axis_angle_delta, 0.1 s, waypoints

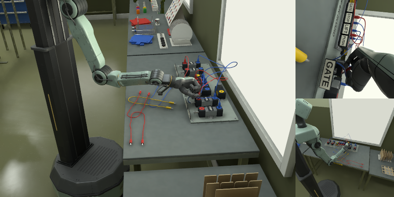R 770 93 60, 84 -25 -49, 33 94 9, 0, tips 8 49 125, 26 62 130, 8 54 76, -14 51 67. Base. Camera 1142 -1300 906, -38 77 -51, 91 42 -4

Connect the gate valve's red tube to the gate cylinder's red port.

position: 0.2 0.1 1.6; rotation: 0.94 -0.24 0.25 0.5; gripper: 0.1; thumb: 1.8 2.3 -1.3; index: 0.5 -2.3 -1.9; middle: 0.0 -0.1 0.1; ring: 0.0 0.0 0.0
base: 0.0 0.0 -0.1
